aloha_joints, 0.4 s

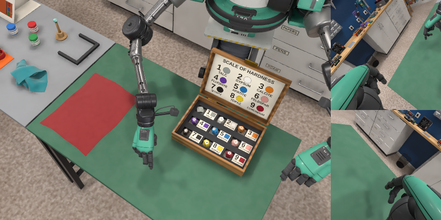R joints 52 37 -53 79 46 -54 27, 623 -178 66, -1 12 -99, 99 15 1, 64, tips 15 -1 125, 20 97 126, 5 60 112, -10 41 66, -21 39 59. L joints 77 27 -25 56 62 -91 -34, 653 260 324, 1 -1 -100, -71 70 -1, 40, tips 15 -9 125, 15 -84 126, 6 -44 75, -10 -40 66, -22 -39 59. Torso joints 283. Base. Camera 1065 26 1122, -51 -18 -84, -33 95 0
[1.344, 0.479, -0.429, 0.981, 1.077, -1.588, -0.600, 0.41, 0.015, -0.009, 0.125, 0.015, -0.084, 0.126, 0.006, -0.044, 0.075, -0.010, -0.040, 0.066, -0.022, -0.039, 0.059, 0.908, 0.645, -0.917, 1.381, 0.806, -0.941, 0.478, 0.67, 0.015, -0.001, 0.125, 0.020, 0.097, 0.126, 0.005, 0.060, 0.112, -0.010, 0.041, 0.066, -0.021, 0.039, 0.059, 0.283, 0.000, 0.000, 0.000]

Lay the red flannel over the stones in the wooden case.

[1.343, 0.479, -0.429, 0.981, 1.077, -1.588, -0.600, 0.42, 0.015, -0.009, 0.125, 0.015, -0.084, 0.126, 0.006, -0.044, 0.075, -0.010, -0.040, 0.067, -0.021, -0.039, 0.059, 0.908, 0.645, -0.917, 1.381, 0.806, -0.941, 0.478, 0.73, 0.016, -0.013, 0.122, 0.015, 0.106, 0.123, 0.006, 0.044, 0.074, -0.010, 0.041, 0.066, -0.022, 0.040, 0.058, 0.283, 0.000, 0.000, 0.000]
